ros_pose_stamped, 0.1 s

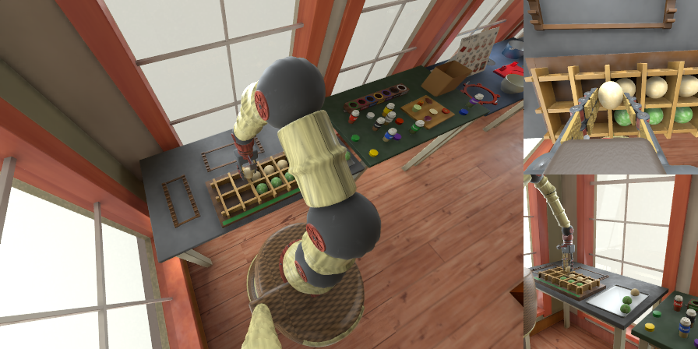R 512 32 910, 0 -1 -100, 4 -100 1, 51. Base. Camera 39 166 1730, 46 -20 -87, -39 -92 0
pose: {position: {x: 0.5115, y: 0.0325, z: 0.9102}, orientation: {x: 1.000, y: 0.021, z: -0.002, w: 0.006}}
gripper: {position: 0.0507}
base: {forward: 0.0000, left: 0.0000, turn_left: 0.000}

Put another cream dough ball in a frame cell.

pose: {position: {x: 0.5051, y: 0.0711, z: 0.9096}, orientation: {x: 1.000, y: 0.021, z: -0.002, w: 0.000}}
gripper: {position: 0.0503}
